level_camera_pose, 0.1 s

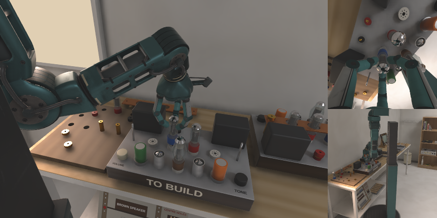R 36 333 471, 1 100 1, -29 1 -96, 23, tips 0 -19 152, 18 10 152, -17 10 151. Base. Camera 497, 1 52 85, 100 -2 0
R509583368501600501471501404023t500500500i500500500m500500500 B500500500

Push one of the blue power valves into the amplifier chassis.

R509585368502600501471502404008t500520489i474486483m524485484
